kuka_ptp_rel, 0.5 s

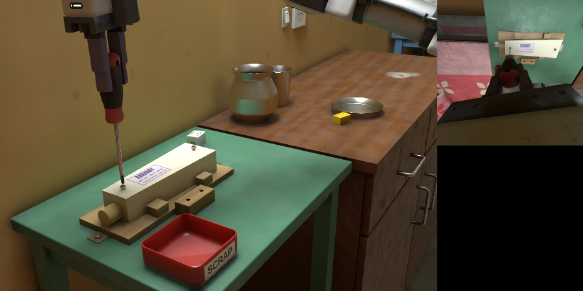R joints 2 106 -78 67 -79 108 -126, 742 328 1013, -1 -1 -100, 26 -97 0, 31. Torso joints 535. Base. Camera 243 770 1179, 54 -75 -39, -82 -57 -3

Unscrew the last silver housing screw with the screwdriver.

PTP_REL {A1 -0.67, A2 2.26, A3 -3.77, A4 -1.60, A5 3.03, A6 -2.50, A7 61.30}
GRIP(21.4)
